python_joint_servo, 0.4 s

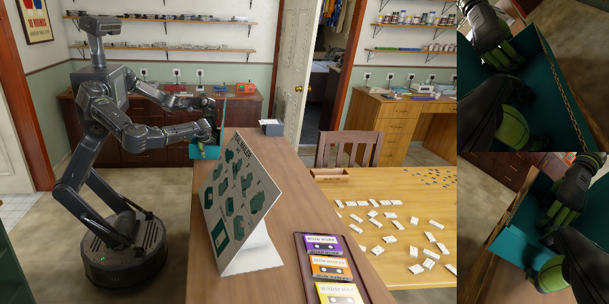R joints 64 46 -72 84 102 -60 -52, 509 -164 904, 1 4 -100, 18 98 4, 5, tips 16 40 122, 21 59 124, 4 60 124, -12 65 121, -27 63 109. L joints 54 12 -49 70 73 -78 -49, 524 -13 897, 0 -1 -100, -2 100 -1, 62, tips 16 -9 124, 21 -85 125, 4 -87 125, -13 -88 122, -27 -89 109. Torso joints 456. Base. Camera 504 -1401 1538, 9 89 -44, 100 -8 3
right.servo_j([1.117, 0.797, -1.256, 1.472, 1.785, -1.046, -0.912])
right.gripper.move(0.005)
right.move_thumb(0.016, 0.040, 0.122)
right.move_index(0.021, 0.059, 0.124)
right.move_middle(0.004, 0.060, 0.124)
right.move_ring(-0.012, 0.065, 0.121)
right.move_little(-0.027, 0.063, 0.109)
left.servo_j([0.949, 0.201, -0.853, 1.215, 1.272, -1.353, -0.861])
left.gripper.move(0.062)
left.move_thumb(0.016, -0.009, 0.124)
left.move_index(0.021, -0.085, 0.125)
left.move_middle(0.004, -0.087, 0.125)
left.move_ring(-0.013, -0.088, 0.122)
left.move_little(-0.027, -0.089, 0.109)
torso.move(0.456)
base.move(0.000, 0.000, 0.000)

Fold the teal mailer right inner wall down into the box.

right.servo_j([1.109, 0.788, -1.256, 1.464, 1.782, -1.038, -0.916])
right.gripper.move(0.000)
right.move_thumb(0.017, 0.058, 0.114)
right.move_index(0.020, 0.051, 0.121)
right.move_middle(0.005, 0.055, 0.122)
right.move_ring(-0.012, 0.062, 0.121)
right.move_little(-0.027, 0.063, 0.108)
left.servo_j([0.937, 0.200, -0.864, 1.200, 1.264, -1.348, -0.874])
left.gripper.move(0.065)
left.move_thumb(0.015, -0.007, 0.125)
left.move_index(0.021, -0.087, 0.125)
left.move_little(-0.027, -0.090, 0.109)
base.move(0.000, 0.000, 0.001)
